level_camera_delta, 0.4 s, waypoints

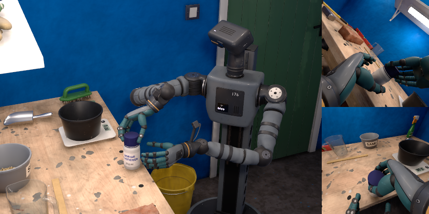R -113 864 1390, -14 79 -59, -97 -1 23, 46, tips 16 19 124, 21 77 125, 4 81 125, -13 76 122, -28 74 109. L -55 910 1385, -99 -2 16, 16 11 98, 88, tips 15 5 124, 21 -98 125, 4 -98 126, -12 -99 122, -28 -99 105. Camera 1868, 0 47 89, 100 0 0

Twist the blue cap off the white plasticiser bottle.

R501502500501500500485t501548479i499472492m501482496r502491498l500500500 L500500499500500500501t500500500i500500500m500500500r500500500l500500500
